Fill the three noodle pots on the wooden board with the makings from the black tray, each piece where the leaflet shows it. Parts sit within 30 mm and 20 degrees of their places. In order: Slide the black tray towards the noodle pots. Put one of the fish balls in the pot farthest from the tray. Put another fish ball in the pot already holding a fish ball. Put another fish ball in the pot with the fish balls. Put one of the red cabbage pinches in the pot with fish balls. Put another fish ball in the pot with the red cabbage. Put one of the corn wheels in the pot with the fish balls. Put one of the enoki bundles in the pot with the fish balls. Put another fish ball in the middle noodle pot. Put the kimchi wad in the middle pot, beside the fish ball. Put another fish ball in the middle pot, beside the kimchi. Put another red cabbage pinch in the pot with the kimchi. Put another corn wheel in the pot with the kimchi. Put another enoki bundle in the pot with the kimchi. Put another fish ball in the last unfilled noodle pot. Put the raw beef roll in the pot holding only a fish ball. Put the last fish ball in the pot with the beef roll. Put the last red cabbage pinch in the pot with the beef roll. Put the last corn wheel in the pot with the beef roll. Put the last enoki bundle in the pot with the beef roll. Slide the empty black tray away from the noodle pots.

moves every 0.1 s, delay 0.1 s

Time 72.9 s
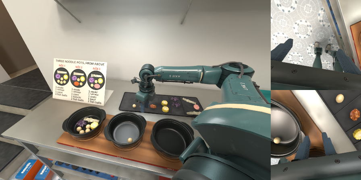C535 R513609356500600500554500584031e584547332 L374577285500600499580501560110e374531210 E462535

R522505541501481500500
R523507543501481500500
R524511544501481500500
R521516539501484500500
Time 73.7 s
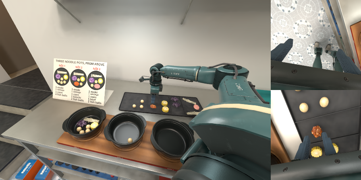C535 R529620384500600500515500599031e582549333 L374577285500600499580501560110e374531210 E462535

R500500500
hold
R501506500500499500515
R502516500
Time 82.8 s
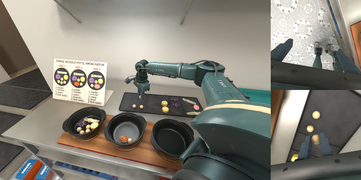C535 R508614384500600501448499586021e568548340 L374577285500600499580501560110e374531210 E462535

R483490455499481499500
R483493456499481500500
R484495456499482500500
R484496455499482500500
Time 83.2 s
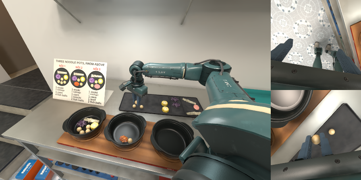C535 R501609365500600501427500568021e571547339 L374577285500600499580501560110e374531210 E462535

R483498455500481500500e494496503
R483502454500481500500
R483507454499482500500
R484517457499483500500
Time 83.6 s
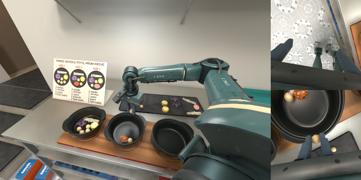C535 R494609346500600501411499545021e569546340 L374577285500600499580501560110e374531210 E462535

R486526463500484499500
R491532474500489500500
R495532486499494500500
R498527495
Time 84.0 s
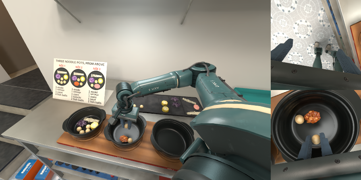C535 R489620333500600501404500527021e562550342 L374577285500600499580501560110e374531210 E462535

R499521499
R500512500
hold
hold
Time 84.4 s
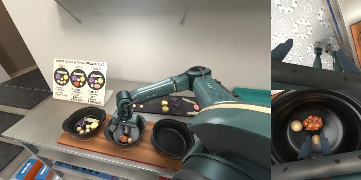C535 R488627332500600500404500526021e561554342 L374577285500600499580501560110e374531210 E462535

R500500500500500500510
R500500500500500500506
hold
hold
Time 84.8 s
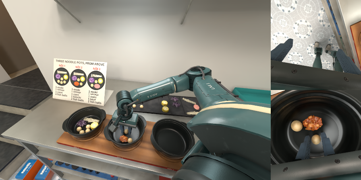C535 R488627332500600500404500526027e561554342 L374577285500600499580501560110e374531210 E462535

R500497501
R502483502
R505467504500501500500
R515462512500507500500
R526466521500513500500
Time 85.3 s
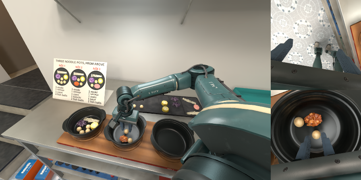C535 R489620333500600500404500527027e563551342 L374577285500600499580501560110e374531210 E462535

R534475529500516500500
R538483533500518500500
R540491534500519500500
R539495534500519500500
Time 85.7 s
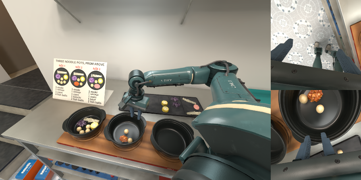C535 R503609344500600500412500547027e577547336 L374577285500600499580501560110e374531210 E462535

R538499532500519500500
R537501532500519500500
R536502531500519500500
R536502531500519500500
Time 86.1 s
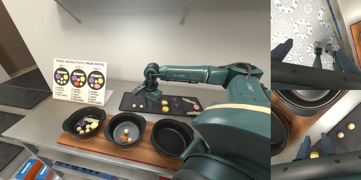C535 R519608358500600500429500570027e588546329 L374577285500600499580501560110e374531210 E462535

R536503531500519500500
R536504530500519500500
R536504530500519500500
R536503531501519500500
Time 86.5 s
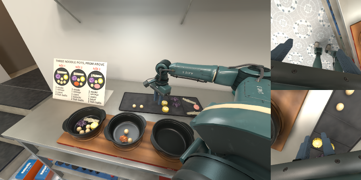C535 R535609371500600500451500587027e594546324 L374577285500600499580501560110e374531210 E462535

R536503532501519500500
R538503532500519499500
R539504533500519499500
R539505534500518500500
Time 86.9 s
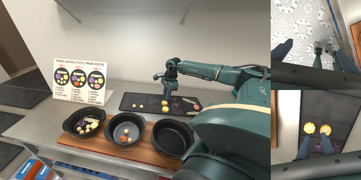C535 R551610384500600500478500598027e594546324 L374577285500600500580501560110e374531210 E462535

R540507535501518500500e490498509 Le500501500
R539511534501517500500
R530517527501514500500
R521523518500509499500
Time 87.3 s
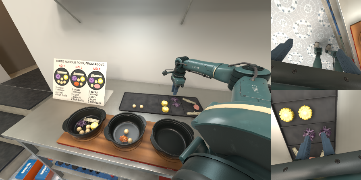C535 R568614398500600500505500600027e590547327 L374577285500600500580501560110e374531210 E462535

R510516510501504499500
R503506503
hold
R500500500500500500500
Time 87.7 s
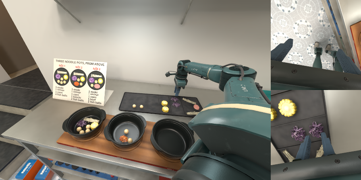C535 R573620403501600500513500599027e586549330 L374577285500600499580501560110e374531210 E462535

hold
hold
R500508500500500500517
R500516500
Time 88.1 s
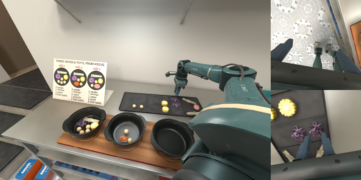C535 R573620403501600500513500599027e586549331 L374577285500600499580501560110e374531210 E462535

R499521500
R500520500
R500518500
R500515500
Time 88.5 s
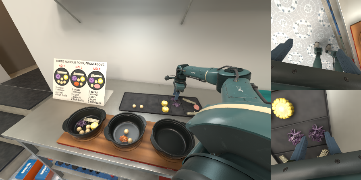C535 R573628403500600500513500599044e584551332 L374577285500600499580501560110e374531210 E462535

R500512500
R500509500
R500506500
hold
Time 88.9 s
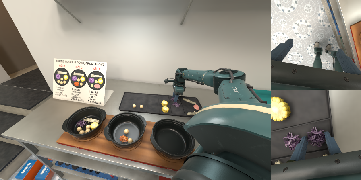C535 R573633403500600500513500599044e583553333 L374577285500600499580501560110e374531210 E462535

hold
hold
R500500500500500501487
hold
R500500500500500500500
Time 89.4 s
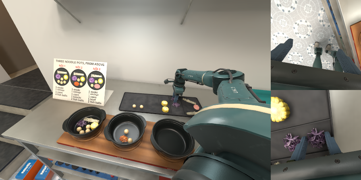C535 R573634403500600500513500599042e582553333 L374577285500600499580501560110e374531210 E462535

hold
R498491499
R495477496
R487469489500501500500
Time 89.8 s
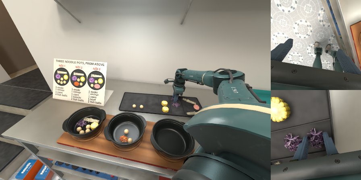C535 R573633403500600500513500599035e583553332 L374577285500600499580501560110e374531210 E462535

R474471480
R463478473
R458485469499501500500
R456489467
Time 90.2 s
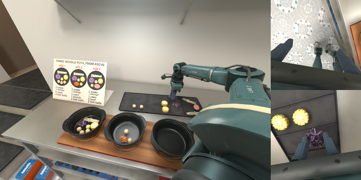C535 R563621395500600501514499599035e590548327 L374577285500600499580501560110e374531210 E462535

R456490467499502501500
R455490467
R455490468
R455491467499501500500
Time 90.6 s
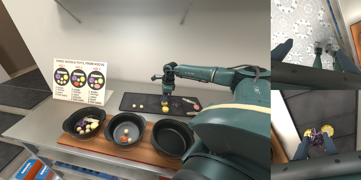C535 R544616382500600501516499599035e592547325 L374577285500600499580501560110e374531210 E462535

R455491467499502500500e490497509
R455491467e487497511
R455491467500501501500e484497514
R456491467499501500500
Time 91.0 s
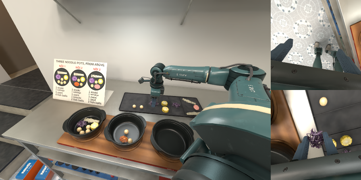C535 R525613368500600500518499598035e588547329 L374578285500600499580501560110e374531210 E462535

R456491468499502500500
R455493467
R455496466
R455499467500501500500
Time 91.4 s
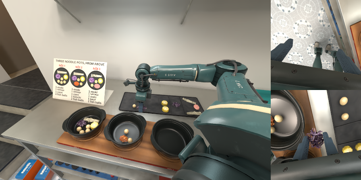C535 R506608354500600500520500598035e578546336 L374577285500600499580501560110e374531210 E462535

R455503468
R458512469500501501500e459504513
R464522473500501501500e463505510
R474530481e470511506 Le500499500
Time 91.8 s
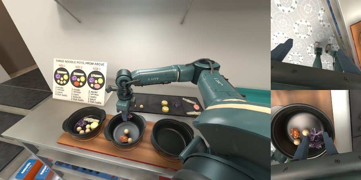C535 R487610340500600500521499598035e561547343 L374577285500600499580501560110e374531210 E462535

R485534490
R494533496
R499528499
R500517500500500500500
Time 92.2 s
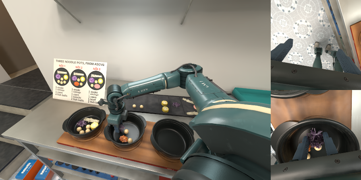C535 R479624335500600500522500598035e552553344 L374577285500600499580501560110e374531210 E462535

R500508501
hold
hold
hold
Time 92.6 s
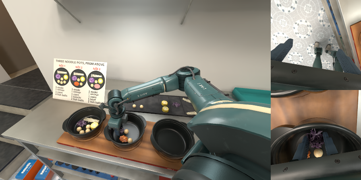C535 R479628335500600500522500598035e551555344 L374577285500600499580501560110e374531210 E462535

R500499500500500500512
hold
R500500500
hold
R500491500
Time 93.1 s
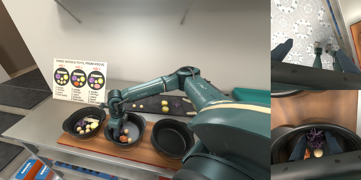C535 R479628335500600500522500598047e552555344 L374577285500600499580501560110e374531210 E462535

R500475500
R504463503
R512460508
R522466516
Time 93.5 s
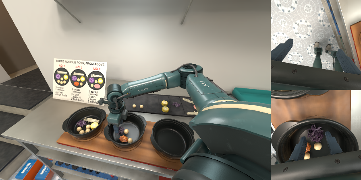C535 R480619336500600500522500598047e553551344 L374577285500600499580501560110e374531210 E462535

R532476524499499500500
R538487529
R541495532500498500500
R542501533e535495486
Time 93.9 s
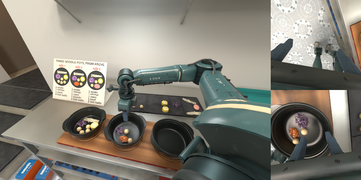C535 R492608345500600500521500598047e567547341 L374577285500600499580501560110e374531210 E462535

R542505533
R541507532500499499500
R541509532500498499500
R541510532501498500500
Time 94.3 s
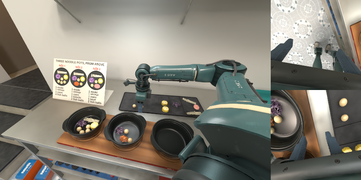C535 R510610358500600500519501598047e581546334 L374577285500600499580501560110e374531210 E462535

R541510532501498500500
R541510532
R541510533500498500500
R542510532
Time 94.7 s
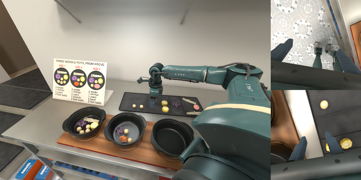C535 R527614372500600500516500599047e588547329 L374577285500600500580501560110e374531210 E462535

R541509532501499500500
R538509530501499499500
R534508527
R523506519500499500500
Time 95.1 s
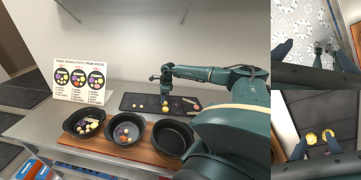C535 R545618385500600500514500599047e590547327 L374577285500600500580501560110e374531210 E462535

R511503509
hold
hold
hold
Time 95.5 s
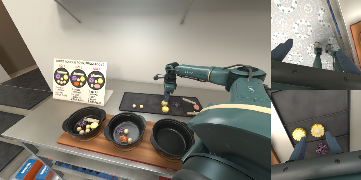C535 R551620390499600499513501599047e590548328 L374577285500600499580501560110e374531210 E462535

hold
R500511502501500499504
R500522504
R500526504
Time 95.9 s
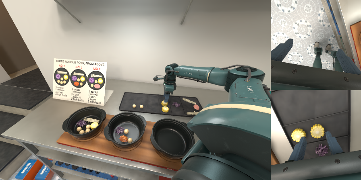C535 R551623391500600500513500599051e589548328 L374577285500600500580501560110e374531210 E462535

R500523502
R500519500e496501503
R500514500
R500507501
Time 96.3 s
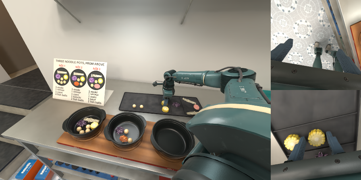C535 R552632391501600500514500599051e587550330 L374577285500600499580501560110e374531210 E462535

R500503500
hold
hold
R500500500500500500484
hold
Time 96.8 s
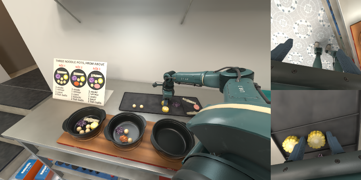C535 R551633391500600500513500599051e586550330 L374577285500600499580501560110e374531210 E462535

hold
hold
hold
hold
R499491499
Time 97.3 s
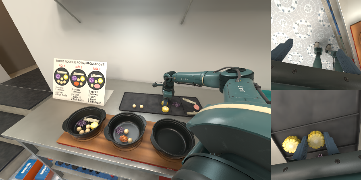C535 R551633391500600500513500599039e586550330 L374577285500600499580501560110e374531210 E462535

R498477497
R492466491500498500500
R484465481500496500500
R476470472500495500500
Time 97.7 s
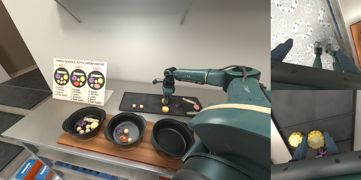C535 R550625390500600501512499599039e589548328 L374577285500600499580501560110e374531210 E462535

R472476466499494500500
R469481463499493500500
R467485461499493500500
R466488461499493500500
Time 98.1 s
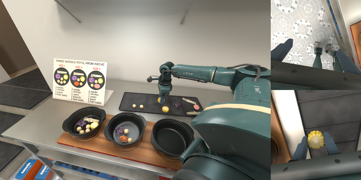C535 R539614376500600501504499600039e593546325 L374577285500600499580501560110e374531210 E462535

R466490460499493500500
R466491460500492500500
R466492461500492500500
R466494460499493500500e486497512
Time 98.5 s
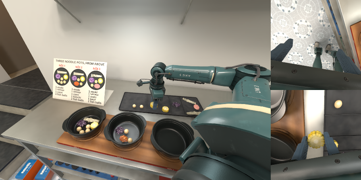C535 R524609360501600501493499600039e591546327 L374577285500600499580501560110e374531210 E462535

R466496460499493500500e481497515
R466500461499493500500e476498517
R466506461499493500500
R470515465500494501500
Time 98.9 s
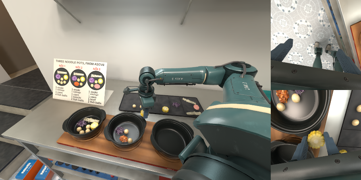C535 R509607343501600501482499598039e583546333 L374577285500600499580501560110e374531210 E462535

R476526472500495501500
R484533481
R492534491500499500500
R498530498
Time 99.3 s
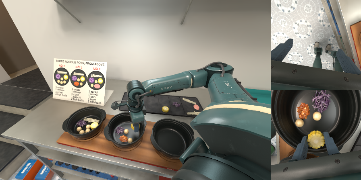C535 R499617331500600501476499597039e573549338 L374577285500600499580501560110e374531210 E462535

R500524500
R500515500
R500507500
hold
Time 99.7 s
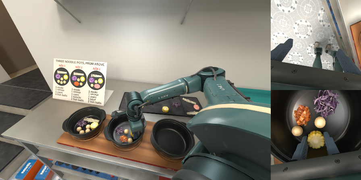C535 R498627330500600501475499597039e570553339 L374577285500600499580501560110e374531210 E462535

hold
R500500500500500500510
R500500500500500500506
hold
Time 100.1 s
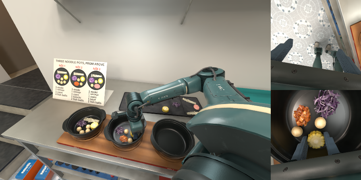C535 R498628330500600501475499597044e570553339 L374577285500600499580501560110e374531210 E462535

hold
R500490500
R501473501
R506461504500501500500
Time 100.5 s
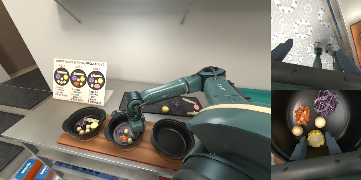C535 R498625330500600501475499597045e571553339 L374577285500600499580501560110e374531210 E462535

R515459510500503500500e520481492
R526466518499506500500
R536476525499509500500
R543487530500511500500
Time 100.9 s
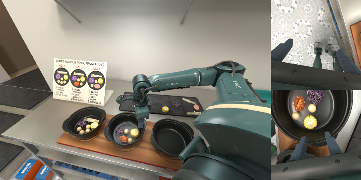C535 R506609336500600501481499598045e579546335 L374577285500600499580501560110e374531210 E462535

R546495532500512500500
R546500532500512500500
R546503532500512500500
R546506532500513499500
